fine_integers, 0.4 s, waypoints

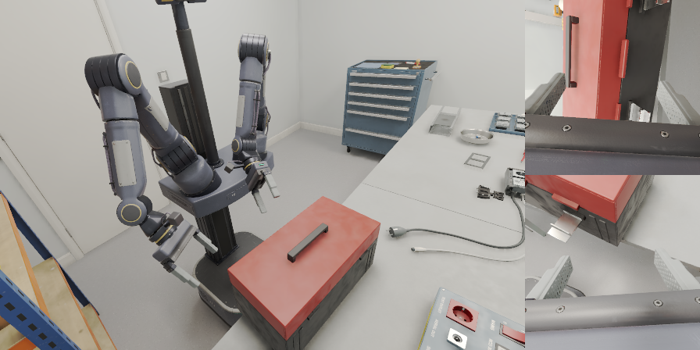R 390 -376 929, 58 28 -76, 44 -90 0, 98. L 396 -112 969, 76 -36 -55, -57 5 -82, 110. Camera 832 -563 1461, -60 60 -53, 75 66 -10
38971,-37585,92899,-27416,-6318,-10039,9816,39644,-11209,96922,-14992,19246,-11804,10960

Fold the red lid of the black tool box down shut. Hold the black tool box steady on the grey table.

38689,-37788,93280,-27395,-6344,-10024,10960,39335,-11004,97234,-14999,19234,-11778,10960
